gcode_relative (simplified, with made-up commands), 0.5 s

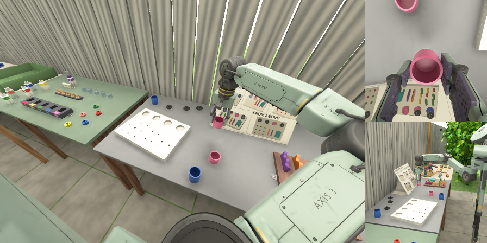R 721 73 150, 0 0 -100, 11 99 0, 48. Base. Head 25 42. Camera 232 35 554, 67 32 -67, 43 -90 0

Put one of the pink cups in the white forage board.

G91 G1 X0.0 Y0.0 Z0.0 A0.0 B0.0 C0.0 S38.9
M100 (base) 17.9 98.0 1.6
